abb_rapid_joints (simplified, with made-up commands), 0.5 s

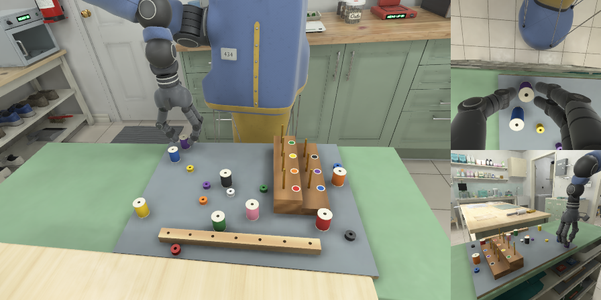R joints 129 34 -117 141 -61 18 94, 490 -112 56, -1 3 -100, -17 98 3, 33, tips 0 -29 177, 15 27 178, -15 27 178. Torso joints 483. Camera 1080 272 509, -73 -30 -61, -32 94 -9
MoveAbsJ [129.3,33.6,-116.8,140.6,-61.3,17.6,94.1], v10, fine, tool0;
g_MoveTo 33.1;
Set_thumb [0.0,-28.8,176.5];
Set_index [15.2,27.0,177.9];
Set_middle [-15.2,26.6,177.8];
Set_torso [482.6];

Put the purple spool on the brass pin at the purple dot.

MoveAbsJ [129.2,33.6,-116.9,140.6,-61.3,17.5,94.1], v10, fine, tool0;
g_MoveTo 23.5;
Set_thumb [0.0,-23.8,176.5];
Set_index [15.2,22.0,177.9];
Set_middle [-15.2,22.6,177.8];
